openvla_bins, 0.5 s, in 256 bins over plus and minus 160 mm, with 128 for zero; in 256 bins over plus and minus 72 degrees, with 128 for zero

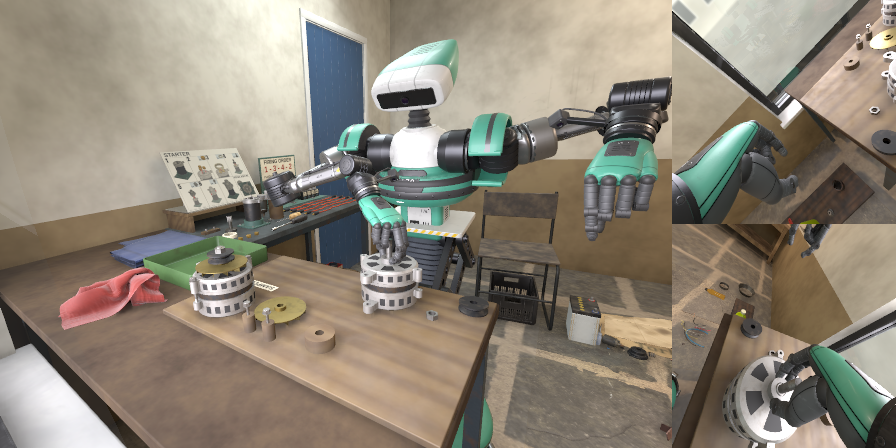R 120 71 717, 3 97 23, 52 18 -84, 26, tips 16 25 124, 24 66 126, 6 67 125, -10 43 56, -22 42 51. L 404 6 495, 5 97 25, 72 -21 66, 19, tips 15 -23 124, 15 -71 125, 6 -44 74, -10 -40 66, -21 -39 60. Base. Camera 371, -5 -97 -25

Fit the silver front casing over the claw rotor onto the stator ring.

128 129 128 128 128 128 128 126 98 135 129 148 131 128 146 132 128 127 130 128 127 130 128 128 128 128 128 128 51 128 128 128 128 128 128 128 128 128 128 128 128 128 128 128 128 128 128
